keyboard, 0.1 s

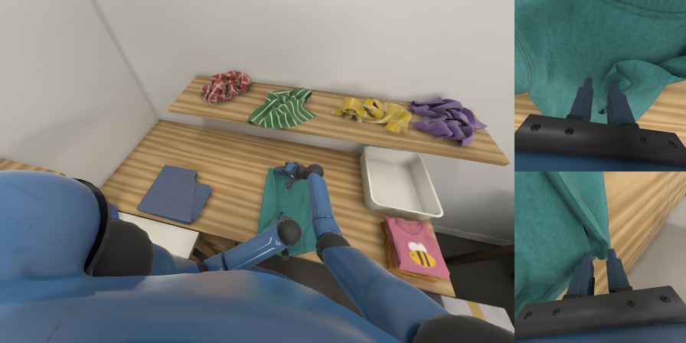R 116 758 534, -58 65 50, -67 -72 17, 22. L 109 760 235, 4 94 35, -97 -5 25, 24. Base. Camera 1576, 0 82 57, 100 0 0

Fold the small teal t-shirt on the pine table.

R> d7 s3 L> d4 r1 s1 k1 l1
